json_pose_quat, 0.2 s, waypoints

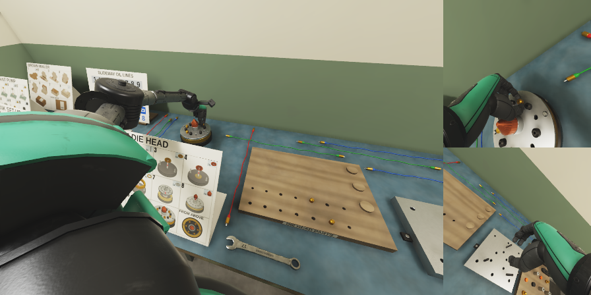R 602 -301 307, 1 0 -100, 87 50 1, 31, tips 15 23 124, 24 70 125, 6 70 125, -10 40 66, -21 39 60. L 538 649 74, 0 0 -100, -87 -49 -1, 3, tips 15 -34 124, 16 -60 126, 6 -45 62, -10 -42 56, -22 -42 51. Base. Head 43 40. Camera 72 58 557, 54 52 -66, 69 -73 -2
{"right": {"position": [0.602, -0.301, 0.307], "rotation": [0.005, 0.502, 0.865, 0.003], "gripper": 0.031, "thumb": [0.015, 0.023, 0.124], "index": [0.024, 0.070, 0.125], "middle": [0.006, 0.070, 0.125], "ring": [-0.010, 0.040, 0.066], "little": [-0.021, 0.039, 0.060]}, "left": {"position": [0.538, 0.649, 0.074], "rotation": [0.003, -0.863, 0.506, -0.001], "gripper": 0.003, "thumb": [0.015, -0.034, 0.124], "index": [0.016, -0.060, 0.126], "middle": [0.006, -0.045, 0.062], "ring": [-0.010, -0.042, 0.056], "little": [-0.022, -0.042, 0.051]}, "base": [0.000, 0.000, 0.000], "head": [0.758, 0.705]}

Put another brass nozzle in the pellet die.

{"left": {"position": [0.538, 0.649, 0.080], "gripper": 0.005, "thumb": [0.015, -0.033, 0.124], "index": [0.016, -0.061, 0.126], "ring": [-0.010, -0.041, 0.056], "little": [-0.021, -0.041, 0.051]}}
